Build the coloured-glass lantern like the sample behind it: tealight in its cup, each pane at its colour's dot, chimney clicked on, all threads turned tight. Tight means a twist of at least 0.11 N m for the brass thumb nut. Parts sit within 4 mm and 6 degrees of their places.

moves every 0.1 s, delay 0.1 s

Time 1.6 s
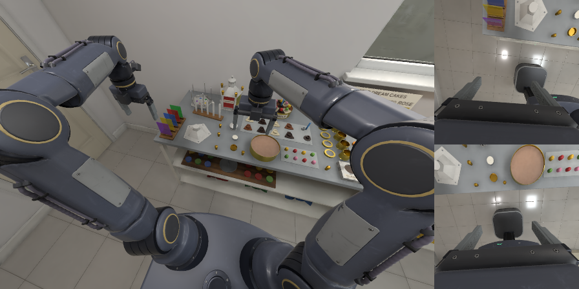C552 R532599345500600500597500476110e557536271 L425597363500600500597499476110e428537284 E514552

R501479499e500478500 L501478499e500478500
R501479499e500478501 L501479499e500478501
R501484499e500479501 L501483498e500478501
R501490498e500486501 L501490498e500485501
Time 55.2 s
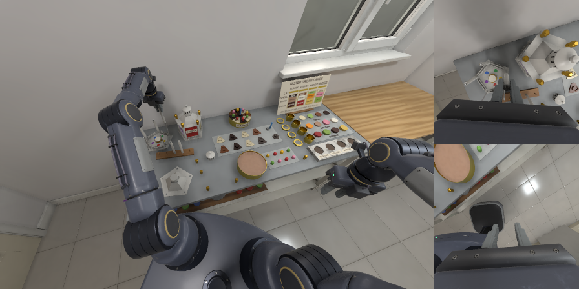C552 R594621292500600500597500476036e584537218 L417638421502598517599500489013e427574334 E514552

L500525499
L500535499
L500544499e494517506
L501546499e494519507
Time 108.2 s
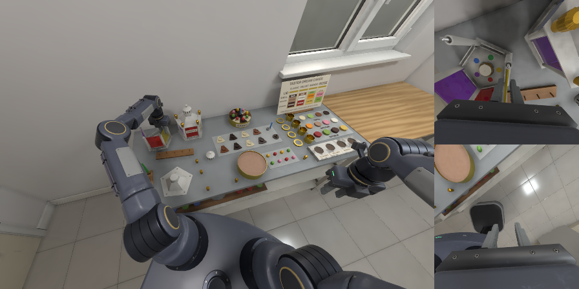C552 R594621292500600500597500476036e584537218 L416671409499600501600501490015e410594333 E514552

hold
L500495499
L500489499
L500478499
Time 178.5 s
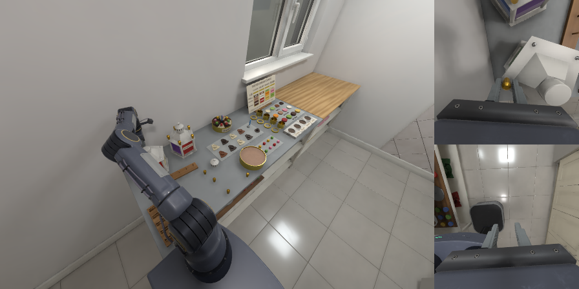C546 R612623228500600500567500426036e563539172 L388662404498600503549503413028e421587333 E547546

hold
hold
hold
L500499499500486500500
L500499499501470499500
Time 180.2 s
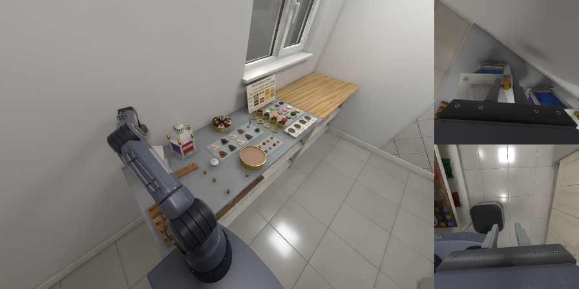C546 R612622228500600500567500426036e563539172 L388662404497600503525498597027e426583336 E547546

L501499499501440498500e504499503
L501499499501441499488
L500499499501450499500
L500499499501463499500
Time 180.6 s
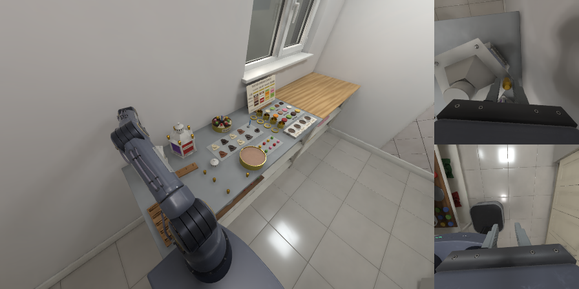C546 R612623228500600500567500426036e563539172 L388662404498600502444497583027e428583338 E547546

L500498499501491500500
L501499499500520501500
L501499499499543501500
L501499499499555501500e493503495
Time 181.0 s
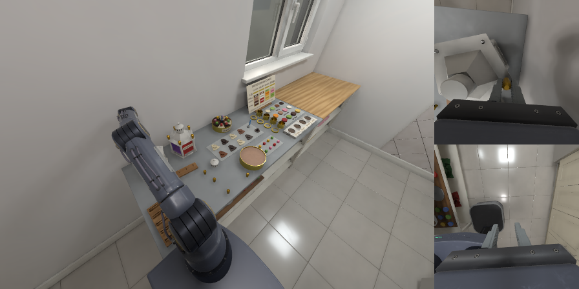C546 R612623228500600500567500426036e563539172 L388662404497600503444496582019e429582338 E547546

L501499499499560502496
L501499499499561502500
L501499499498560502500
L501499499498560502500
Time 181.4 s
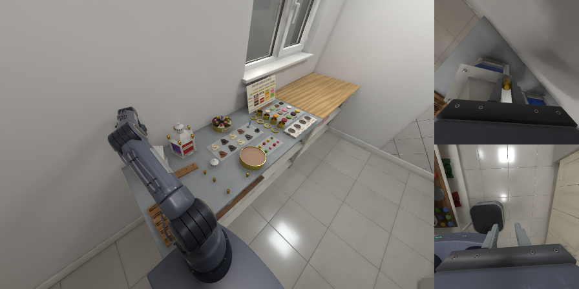C546 R612623228500600500567500426036e563539172 L388662404497600503523498597018e427583337 E547546

L501499499498561502500e493505496
L501499499498562501500
L501499499498560501500
L501499499498559502500
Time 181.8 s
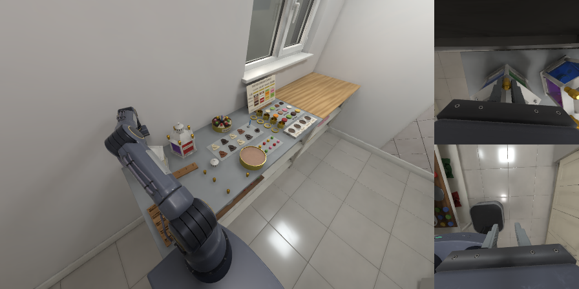C546 R612623228500600500567500426036e563539172 L388662404498600503589500546018e425584335 E547546

L501499499498560502500
L501499499498562502500
L501499499499560502500e494504497
L501499499499559502500
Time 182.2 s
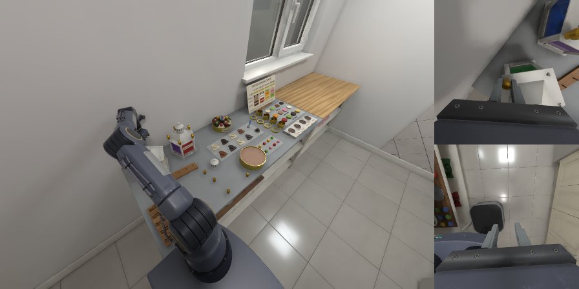C546 R612622228500600500567500426036e563539172 L388662404498600503593503464018e423586334 E547546

L501499499499551502500
L501499499499540502510
L501499499500523501509
hold
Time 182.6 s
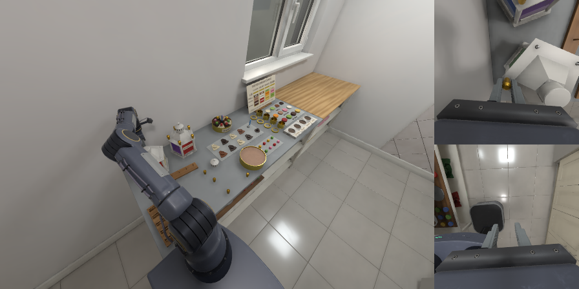C546 R612623228500600500567500426036e563539172 L388662404498600503556503417018e422587333 E547546

hold
hold
hold
hold
hold
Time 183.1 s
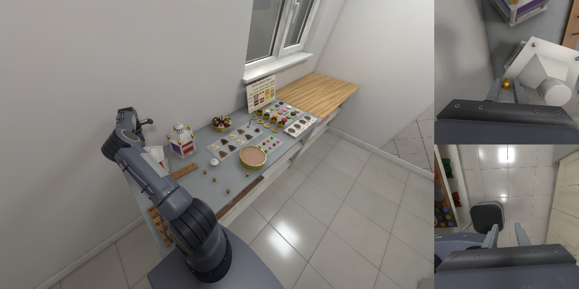C546 R612623228500600500567500426036e563539172 L388662404498600503549504413027e421587333 E547546

hold
L501499499500486500500
L501499499501470500500
L501498500501455499500e502499501
L500498499502446498500
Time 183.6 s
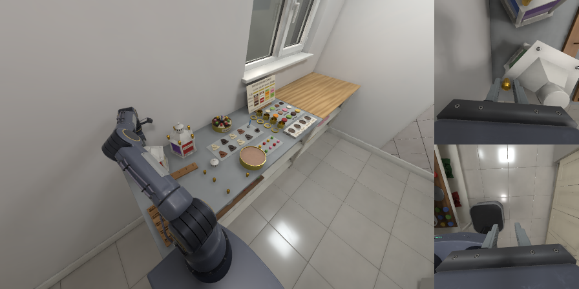C546 R612623228500600500567500426036e563539172 L388662404497600503565504424027e422586333 E547546

L500499499502441498500
L500499499501440498500
L501499499501439498500
L501499499502440499500
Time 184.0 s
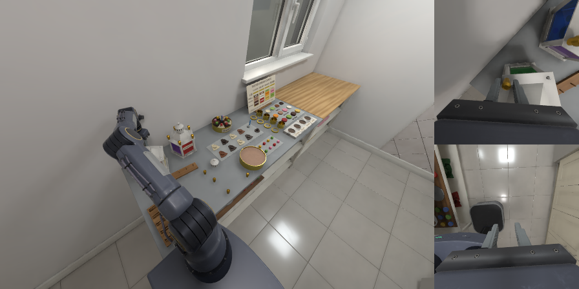C546 R612623228500600500567500426036e563539172 L388662404498600503600502494027e423586335 E547546

L500498499502439499500e504496501
L501498499502440498500
L501499499502440498500
L500499499502439499500
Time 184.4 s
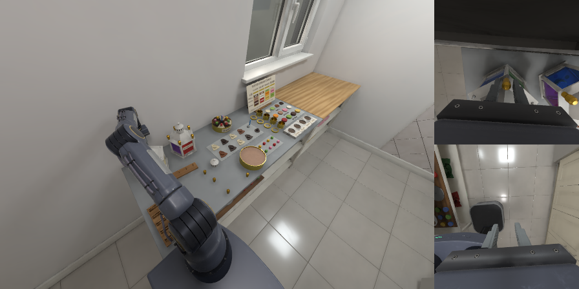C546 R612623228500600500567500426036e563539172 L388662404498600503571500571027e425584336 E547546

L500499499502440498500
L501499499502439498500e503499503
L500499499501440498500
L501499499501442498488
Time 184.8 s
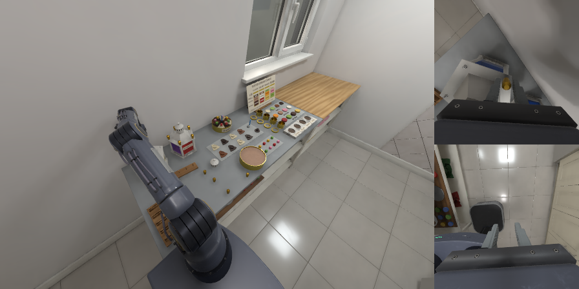C546 R612623228500600500567500426036e563539172 L388662404498600503493497600027e427583337 E547546

L501499499502449499500
L500498499501462500500
L500498499500491500500
L500499499499519500500
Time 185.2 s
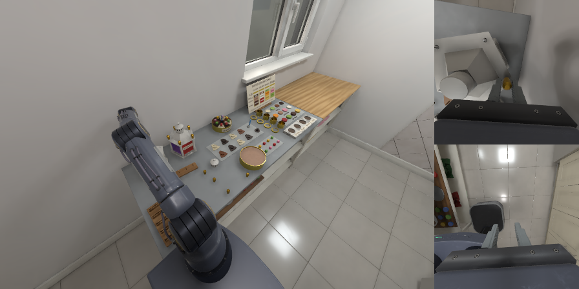C546 R612622228500600500568500426036e563539172 L388662404497600503430496572019e429582339 E547546

L501499498499543501500
L500499498499555502496e493501494
L500499499499560502500
L500499499499561502500
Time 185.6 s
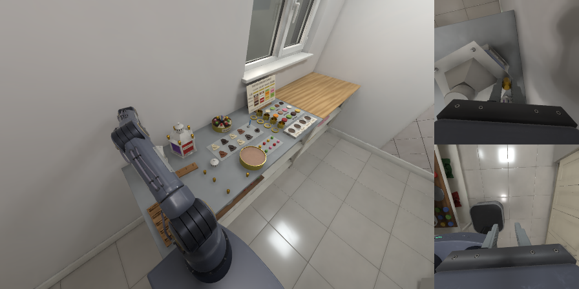C546 R612622228500600500567500426036e563539172 L388662404498600502470497595018e428583338 E547546

L500499499498560502500
L500499499498561502500
L500499499498560502500
L500499500499560502500e493504495
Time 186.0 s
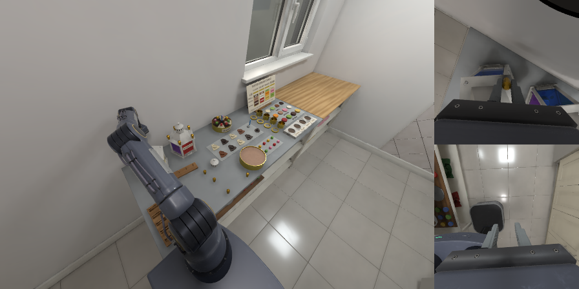C546 R612622228500600500567500426036e563539172 L388662404497600503553499585018e426584336 E547546

L500499500498560502500
L501499500498561502500
L501499500498560502500
L501499500499560502500
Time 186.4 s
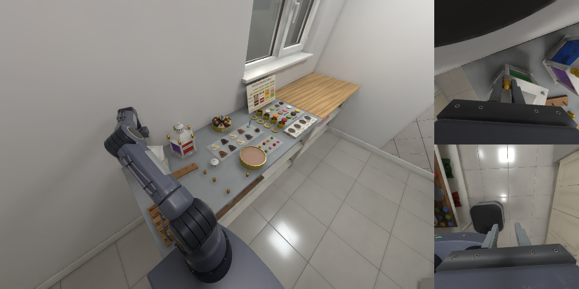C546 R612622228500600500567500426036e563539172 L388662404498600503596501527018e424585335 E547546

L501499500499560502500
L501499500499560502500e494504496
L501499500499552502500
L502499500499540502510
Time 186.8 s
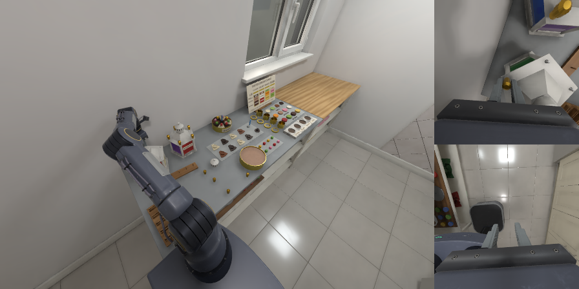C546 R612622228500600500567500426036e563539172 L387662404498600503578503437018e422587334 E547546

L502499500500523501509
L502499500500509501500
hold
hold
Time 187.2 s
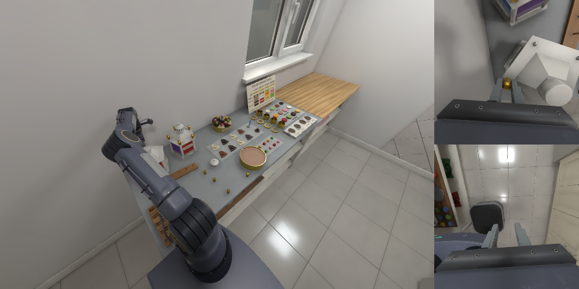C546 R612623228500600500567500426036e564539172 L387662404498600502549503413018e421587333 E547546

hold
hold
hold
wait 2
L501499499501486499500
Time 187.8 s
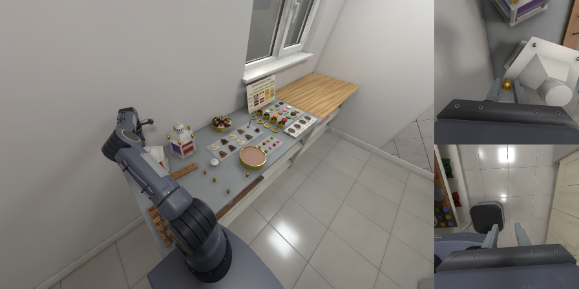C546 R612623228500600500567500426036e563539172 L388663404497600503549504413027e421587333 E547546

L500499499501470499500
L500498499501455499500
L500498499502446499500e502497501
L501498499502441498500
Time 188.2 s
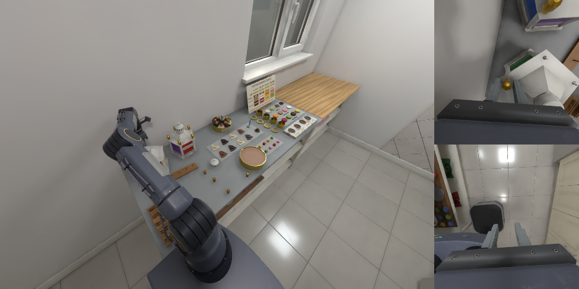C546 R612623228500600500567500426036e563539172 L388662404497600502583504444027e422587334 E547546

L501499498502439498500
L501499499502440498500
L501499499502439498500
L500499499501440498500
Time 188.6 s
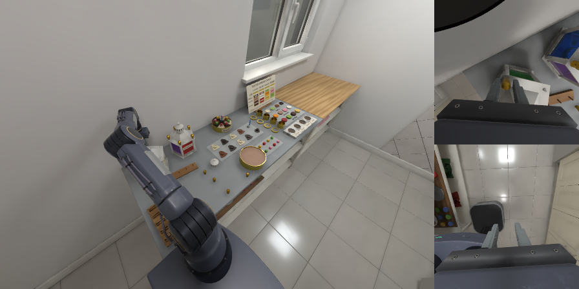C546 R612623228500600500567500426036e563539172 L388662404498600503599502515027e424585335 E547546

L500499499501441499500e503500503
L501499499502441499500
L500498499502440499500
L500498499502440498500
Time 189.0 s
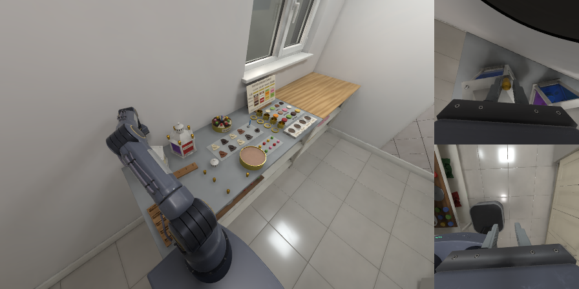C546 R612623228500600500567500426036e563539172 L388662404497600503544499590027e425584336 E547546

L501499499502440498500
L501499499502440498500
L500499499502441499488
L500499499502449499500
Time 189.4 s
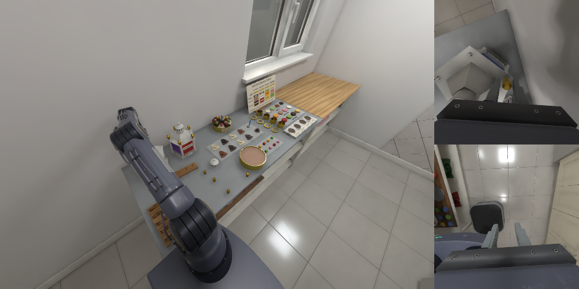C546 R612623228500600500567500426036e563539172 L388662404498600503463497593027e428583338 E547546

L500499499501462499500e501500501
L501499499500491500500
L501499499500520500500
L501499499499543501500
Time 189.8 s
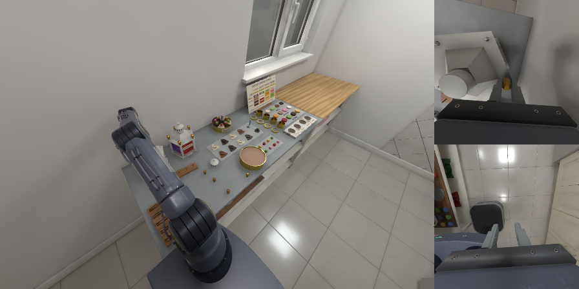C546 R612623228500600500567500426036e563539172 L388663404497600502433496574018e429583339 E547546

L501499499499554501496
L501499499498560502500
L501499499498561502500
L501499499498561502500e493504495
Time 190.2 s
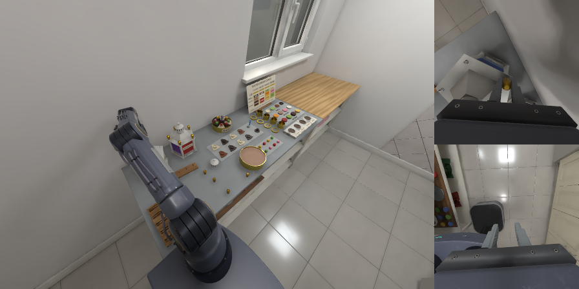C546 R612623228500600500567500426036e563539172 L388663404497600502502498600018e428583337 E547546

L501499499499561501500
L501499499499561501500
L501499499498561502500
L501499499498560502500
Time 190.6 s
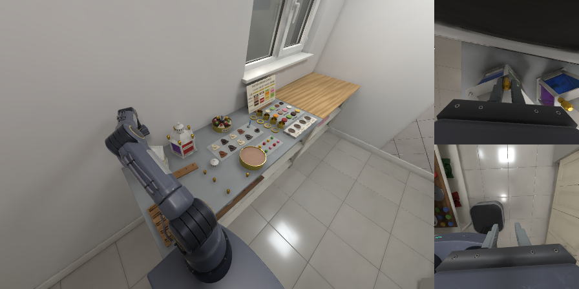C546 R612623228500600500567500426036e563539172 L388663404498600503576499565018e425584335 E547546

L501499499498561502500
L501499499498561502500e494505497
L501499499498561502500
L501499499498560502500
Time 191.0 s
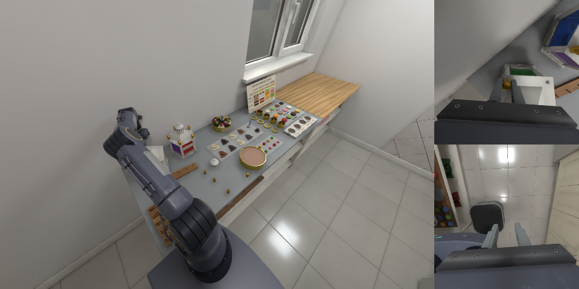C546 R612623228500600500567500426036e564539172 L388663404498600503599502484018e423586334 E547546

L501499500499558502500
L501499500499551502500
L501499500499540502510
L501499499500524501509
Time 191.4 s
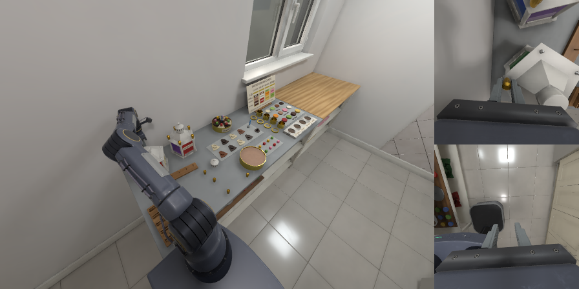C546 R612623228500600500567500426036e564539172 L388663404498600502561503421018e422587334 E547546

hold
hold
hold
hold
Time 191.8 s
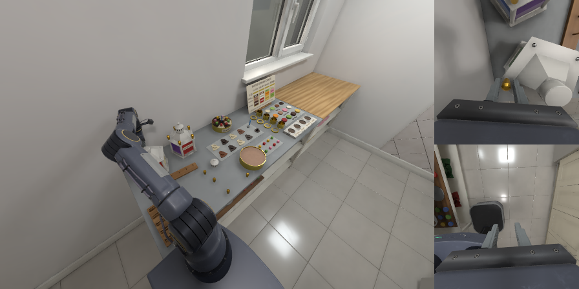C546 R612623228500600500567500426036e563539172 L388663404498600503549503413027e421587333 E547546

hold
hold
L501499499500486500500
L501498499501470500500e500500501
L501498500501455499500
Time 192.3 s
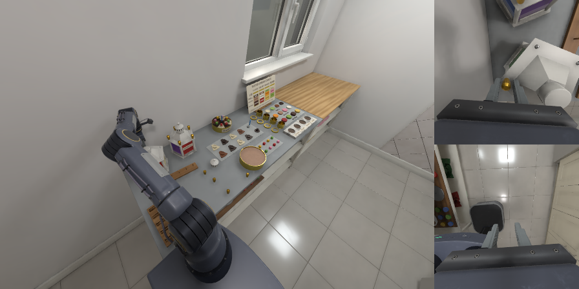C546 R612623228500600500567500426036e563539172 L388663404498600502560503420027e421587333 E547546

L500499499502446498500
L500499499502442498500
L500499499502440499500
L501498499501440499500
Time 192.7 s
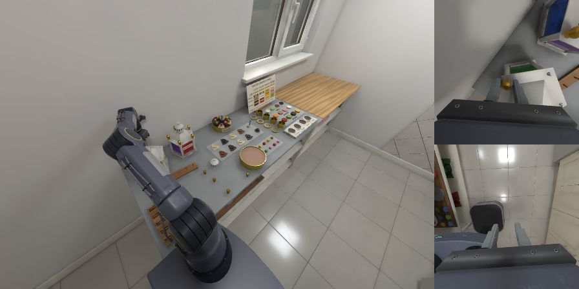C546 R612622228500600500567500426036e563539172 L388662404498600503598503482027e423586334 E547546

L501499499502439498500
L500499499502439498500e503498502
L500499499502439498500
L501498499502439498500
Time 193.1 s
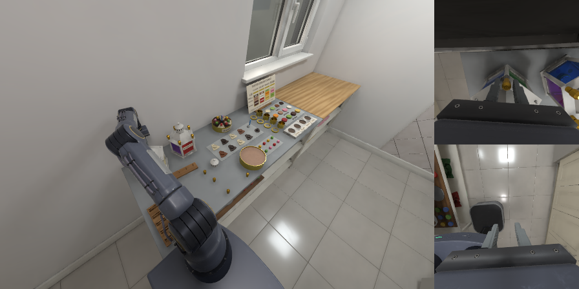C546 R612622228500600500567500426036e563539172 L388662404498600503578500563027e425584335 E547546

L501498499502439499500
L501499499501440499500e504499503
L501500499502440498500
L500499499502439498500
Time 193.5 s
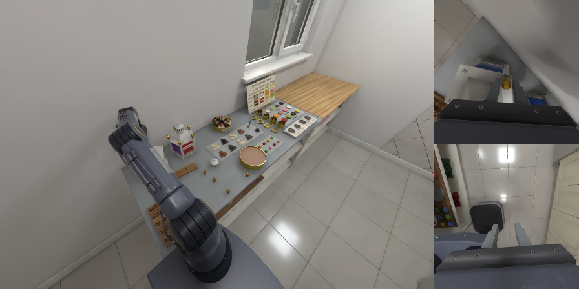C546 R612623228500600500567500426036e563539172 L388662404497600502503498600027e427583337 E547546

L500498499502442498488
L500499499501449499500
L500499499501463499500
L500499499501492500500
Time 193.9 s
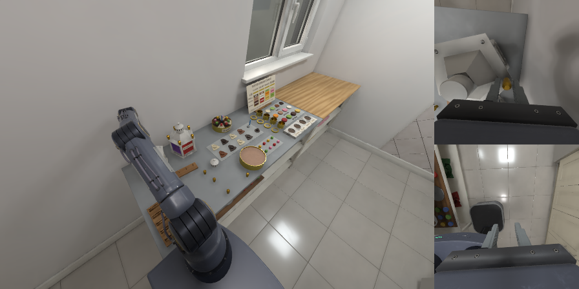C546 R612623228500600500567500426036e563539172 L388663404498600502433497575027e429583339 E547546

L500498499500520501500
L501498499499543501500
L501498499499555502500e492502495
L501498499499559502496
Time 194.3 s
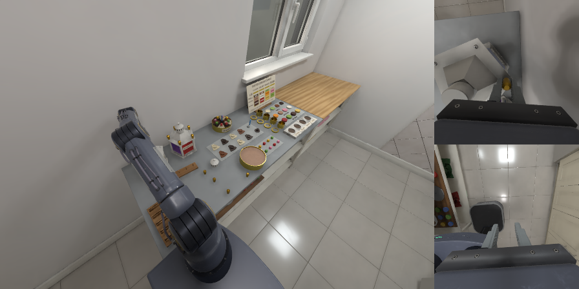C546 R612623228500600500567500426036e563539172 L388663404498600503460497592018e429583338 E547546

L501498499499561502500
L501499499498560502500
L501499499498561502500
L501499499498560501500
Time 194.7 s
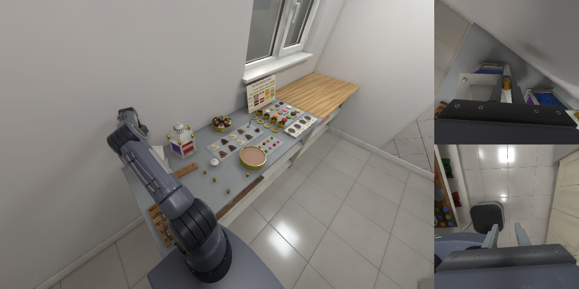C546 R612623228500600500567500426036e563539172 L388663404497600503544499590018e426583336 E547546

L501499499498560501500
L501499499498561502500e493505496
L501499499498560502500
L501499499498559502500
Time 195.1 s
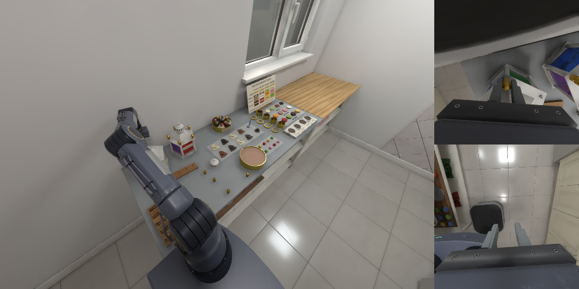C546 R612623228500600500567500426036e563539172 L388663404498600503596501527018e424585335 E547546

L501499499498560502500
L501499500499561502500
L501499500499560502500
L501499500499552502500
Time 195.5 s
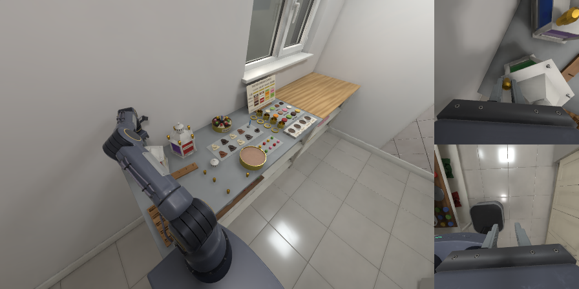C546 R612623228500600500567500426036e563539172 L388663404498600503584503445018e422587334 E547546

L501499499499539502510e496503497
L501499499500523501509
hold
hold
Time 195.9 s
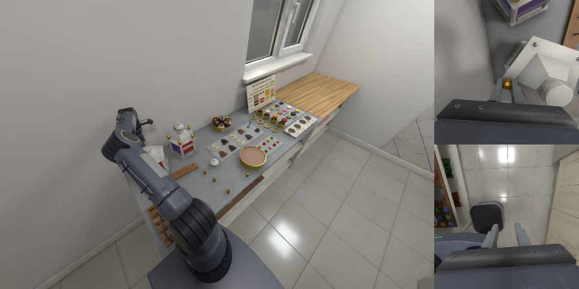C546 R612623228500600500567500426036e564539172 L388663404498600503549503413018e421588333 E547546

hold
hold
hold
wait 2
L501499499500486500500
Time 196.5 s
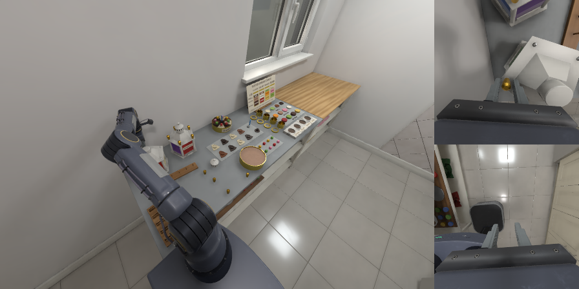C546 R612623228500600500567500426036e563539172 L388663404498600503549504413027e421588333 E547546

L501499499501470499500
L501498500501455499500
L500498499501446499500
L501498499502441499500
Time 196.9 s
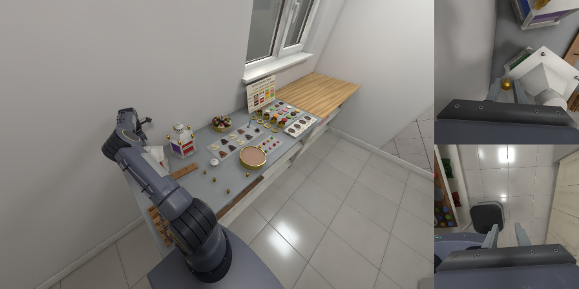C546 R612623228500600500567500426036e563539172 L388663404498600503577503436027e422587334 E547546

L500499499502440498500e503498501
L501499499502441498500
L500499499502440498500
L500498499502440499500
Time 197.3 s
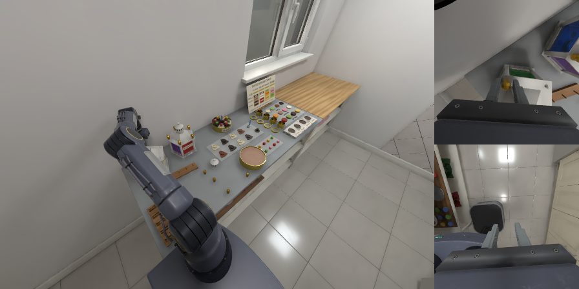C546 R612623228500600500567500426036e563539172 L388663404498600503599502515027e423585335 E547546

L500499499502439498500
L501499499502441498500e503498503
L500499499502439498500
L501499499501440498500
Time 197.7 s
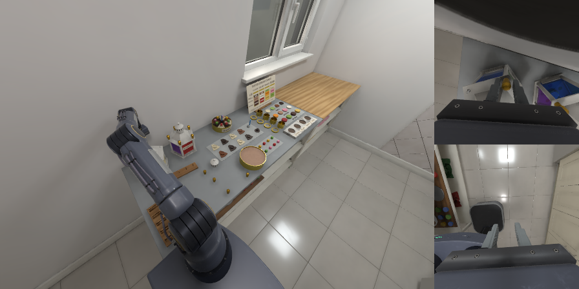C546 R612623228500600500567500426036e563539172 L388663404498600503553499585027e426584336 E547546

L501499499501440498500
L501499499502440499500e504497503
L500498499502441499488
L500498499502448499500
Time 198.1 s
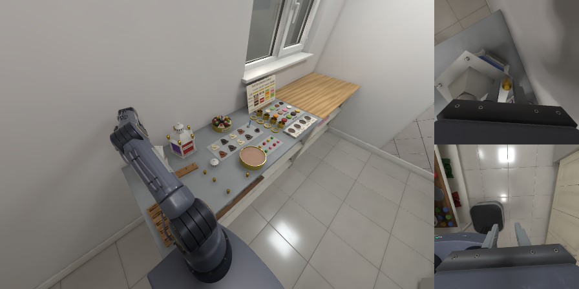C546 R612623228500600500567500426036e563539172 L388663404498600503473497596027e428583338 E547546

L501499499501463499500
L501499499500491500500
L501499499500520500500
L501499499499543501496
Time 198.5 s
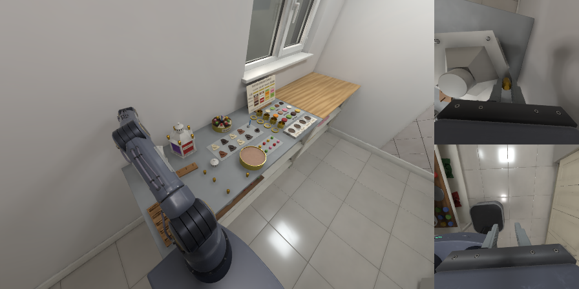C546 R612623228500600500567500426036e563539172 L388663404497600502430496571019e429583339 E547546

L501499499499555502500e493502495
L500499499499558502500
L500499499498560501500
L500499499498561502500
